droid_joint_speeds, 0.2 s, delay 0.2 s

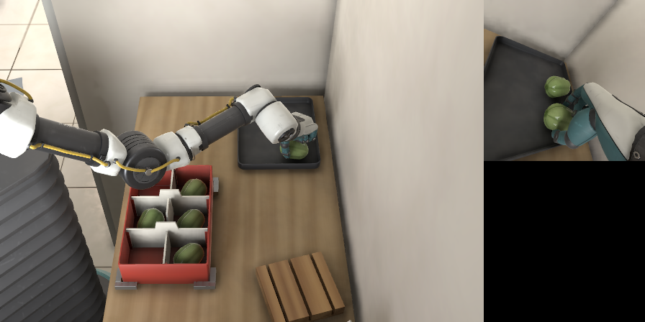R joints 40 18 55 31 -58 -29, 642 -364 41, 9 0 -100, 97 24 8, 30, tips 15 15 124, 15 77 125, 6 44 69, -10 40 61, -21 40 55. Torso joints 426. Base. Camera -179 -1008 1140, 47 47 -74, 71 -71 0

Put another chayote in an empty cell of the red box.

[-0.01, 0.03, 0.26, -0.04, -0.22, 0.13, 0.85, 0.000, 0.000, 0.000, 0.000, 0.000, 0.000, 0.000, 0.000, -0.009, 0.000, 0.000, 0.000, 0.000, 0.001, -0.005, 0.000, 0.000, 0.000, 0.00]
